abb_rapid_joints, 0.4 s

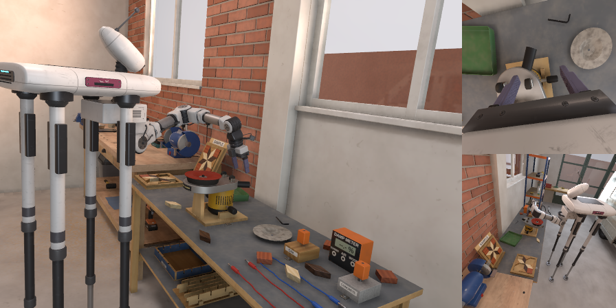R joints -16 108 85 113 91 86 -86, 643 -314 262, 33 -7 -94, -20 -98 0, 81. Torso joints 684. Base. Camera -621 -1395 646, 72 66 -19, 68 -72 9
MoveAbsJ [-16.3,108.0,85.3,112.6,91.1,85.9,-86.1], vmax, fine, tool0;
g_MoveTo 81.1;
Set_torso [683.6];
Set_base [0.0,0.0,0.0];

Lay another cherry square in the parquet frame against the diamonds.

MoveAbsJ [1.9,105.1,90.8,105.0,95.2,82.1,-82.5], vmax, fine, tool0;
